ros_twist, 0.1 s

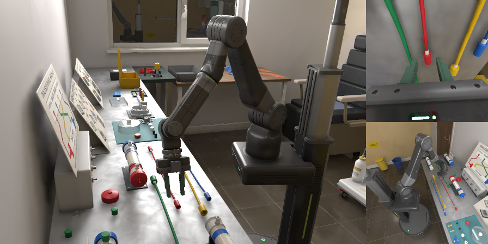R 448 288 45, -9 35 -93, -97 -25 0, 38. Base. Camera 489 1223 663, -6 -93 -36, -100 5 3

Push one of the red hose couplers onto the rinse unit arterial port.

twist: {linear: {x: -0.010, y: 0.023, z: -0.071}, angular: {x: 0.00, y: 0.00, z: 0.00}}
gripper: {position: 0.038}
cmd_vel: {linear: {x: 0.000, y: 0.000}, angular: {z: 0.00}}
